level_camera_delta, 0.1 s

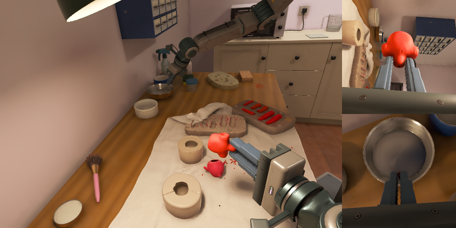R -40 393 972, -47 83 30, 55 1 84, 4. L 111 290 327, -44 2 90, 1 -100 3, 19. Camera 481, -4 51 86, 100 8 0

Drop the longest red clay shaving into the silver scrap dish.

R476535517502498502503 L500500500500500500497
